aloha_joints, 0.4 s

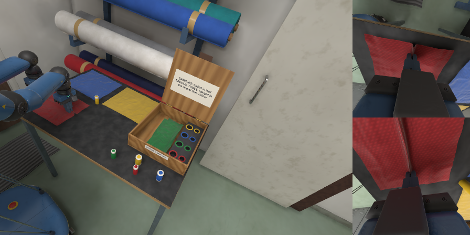R joints -38 37 48 0 -84 -63, 519 132 19, 0 0 -100, 98 21 0, 2. L joints 16 9 91 0 -99 86, 478 327 19, 0 0 -100, 98 20 0, 2. Torso joints 715. Base. Camera 214 -658 753, 67 32 -67, 59 -78 22
[0.273, 0.154, 1.584, 0.002, -1.736, 1.496, 0.02, -0.671, 0.641, 0.833, -0.001, -1.474, -1.108, 0.02, 0.715, 0.000, 0.000, 0.000]

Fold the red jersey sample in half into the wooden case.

[0.276, 0.146, 1.725, 0.006, -1.832, 1.494, 0.00, -0.680, 0.584, 1.062, -0.022, -1.608, -1.100, 0.00, 0.715, 0.000, 0.000, 0.000]
